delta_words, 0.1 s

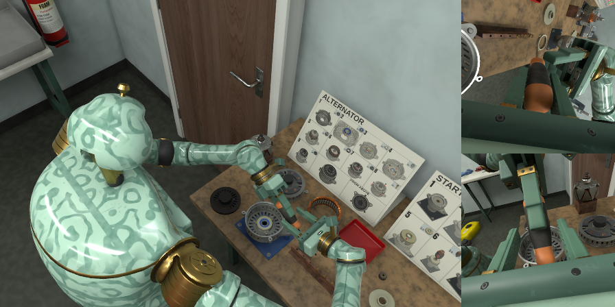R 153 1068 567, -64 23 74, 76 0 65, 52. L 140 1071 586, 54 57 -62, 37 -82 -43, 29. Base. Camera 1283, -2 80 60, 100 3 0

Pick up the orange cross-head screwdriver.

R right 19 up 10 near 24 tipnear 1 tipright 1 L right 0 tipaway 0 close 29 B500500500
